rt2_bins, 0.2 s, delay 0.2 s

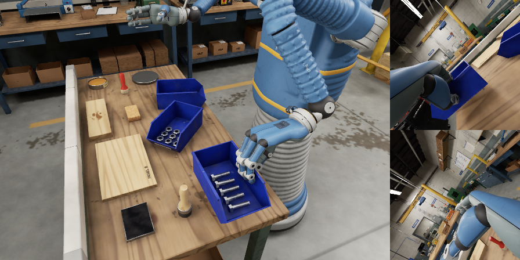R 684 -424 410, 73 68 4, 68 -73 0, 154, tips 26 -17 196, 37 167 198, 7 168 200, -22 169 194. L 562 480 128, 44 20 -88, -90 7 -43, 0, tips 27 -67 196, 37 -93 198, 7 -93 199, -22 -97 194. Camera 945 970 775, -28 -73 -62, -93 36 0

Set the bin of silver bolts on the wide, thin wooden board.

0 128 128 128 128 128 128 0 128 128 128 128 128 128 128 128 128 128 128 128 135 124 152 127 126 126 255 128 128 128 128 128 128 128 128 128 128 128 128
